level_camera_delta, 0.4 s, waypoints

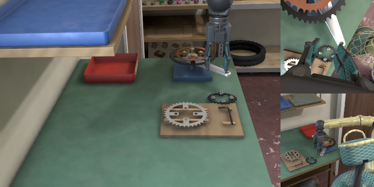R 241 563 1137, -1 100 -9, 100 0 -8, 50. Camera 667, -3 51 86, 100 6 0

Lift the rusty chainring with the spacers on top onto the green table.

R484481610508500499500
